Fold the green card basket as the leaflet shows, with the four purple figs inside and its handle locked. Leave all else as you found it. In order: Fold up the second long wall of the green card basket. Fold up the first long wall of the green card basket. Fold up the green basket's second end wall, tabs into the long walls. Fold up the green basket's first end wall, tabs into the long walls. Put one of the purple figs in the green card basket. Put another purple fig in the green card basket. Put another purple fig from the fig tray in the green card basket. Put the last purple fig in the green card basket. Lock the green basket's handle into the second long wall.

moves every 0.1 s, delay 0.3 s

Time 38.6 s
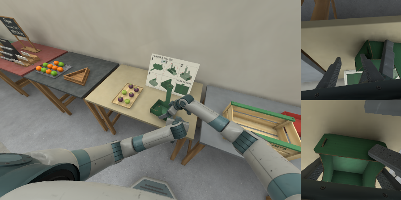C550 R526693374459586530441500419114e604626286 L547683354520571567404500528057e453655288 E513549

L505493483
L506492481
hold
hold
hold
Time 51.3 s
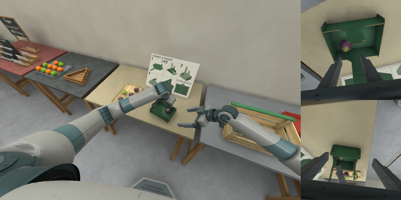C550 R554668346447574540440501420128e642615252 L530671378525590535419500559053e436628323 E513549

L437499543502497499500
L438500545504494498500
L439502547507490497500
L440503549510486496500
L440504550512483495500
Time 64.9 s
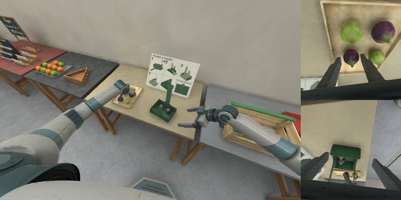C550 R554668346447575540440501420128e642615252 L458688420511583555402499521057e401626314 E513549

L500499499500501500496
hold
L499498499500500500497
hold
L500498499500500500497
L500499499
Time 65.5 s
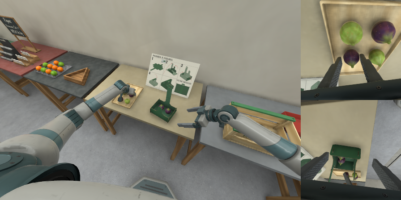C550 R554668346447575540440501420128e642615252 L458688420512583554402499522053e401626314 E513549

L500499499500500500497
hold
L500499499500500500497
hold
hold
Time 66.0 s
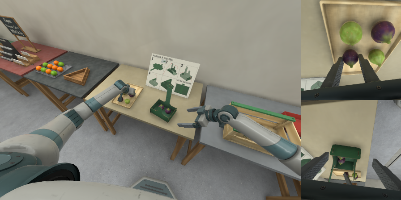C550 R554668346447575540440501420128e642615252 L458688420512583554402499522044e401626314 E513549

L500497499
L499484497
L499467494
L502452491500501500500
L507446486498502501500
L522455479494507503500e500481516
L539468472490511504500
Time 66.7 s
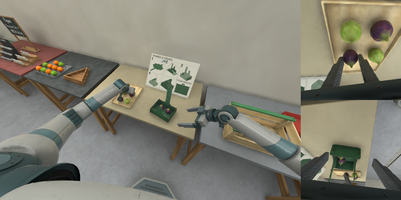C550 R554668346447575540440501420128e642615252 L458685419512583554402499522042e400625314 E513549

L551483467487515506500
L558491465485517506500
L560496464484518507500
L561498464484518507500
L561499462485517507500
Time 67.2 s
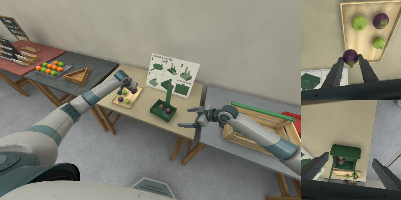C550 R554668346447575540440501420128e642615252 L468670412513588546405498531042e400619319 E513549

L562499460487516506500
L560500457490513505500
L559502455492509503500
L557504454
L557505453e539511498
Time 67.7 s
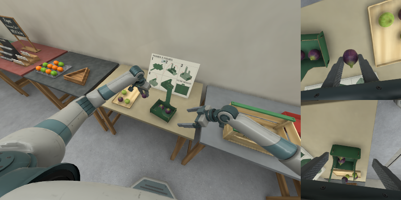C550 R554668346447575540440501420128e642615252 L491669398513596524415498553042e417617328 E513549

L556506453499501500500e538512496
L554506454
L549505458
L541504464
L528502475
